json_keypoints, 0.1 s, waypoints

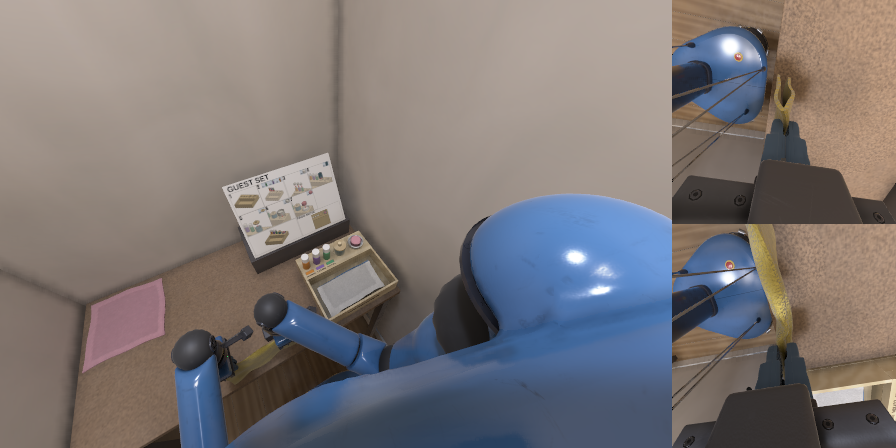R 329 3 151, 0 0 -100, 100 -1 0, 8. L 330 168 151, 0 1 -100, 100 -1 0, 4. Base. Camera 97 -39 911, 55 -31 -78, -49 -87 0
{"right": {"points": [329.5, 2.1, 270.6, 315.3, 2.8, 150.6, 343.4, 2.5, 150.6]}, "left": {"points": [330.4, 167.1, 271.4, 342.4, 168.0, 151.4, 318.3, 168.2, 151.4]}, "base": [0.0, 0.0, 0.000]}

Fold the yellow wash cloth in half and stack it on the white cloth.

{"right": {"points": [330.4, 2.8, 270.9, 316.4, 3.3, 150.9, 344.0, 3.3, 150.9]}, "left": {"points": [331.5, 168.8, 270.7, 341.9, 168.7, 150.7, 320.8, 168.7, 150.7]}, "base": [-7.9, -17.2, 0.000]}
